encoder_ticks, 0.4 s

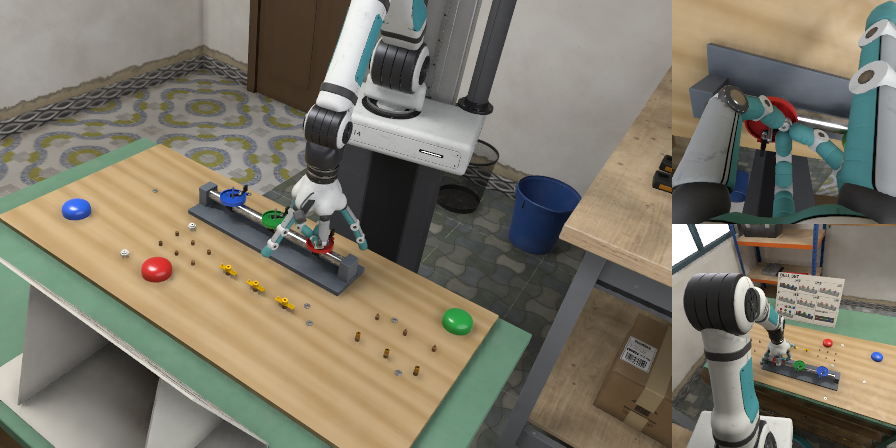R joints 3 19 125 0 36 141, 483 -19 75, 0 0 -100, -81 -59 0, 11, tips 0 -13 133, 102 -33 139, 8 11 132, -8 11 133, -93 -31 143. Torso joints 602. Base. Camera 1397 268 812, -78 -21 -58, -34 93 12
2079,2264,3467,2049,2461,3656,11,0,-13,133,102,-33,139,8,11,132,-8,11,133,-93,-31,143,602,0,0,2048

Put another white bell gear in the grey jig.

2079,2264,3467,2049,2461,3656,18,0,-16,133,108,-35,134,10,13,132,-10,13,133,-104,-35,136,602,0,0,2048
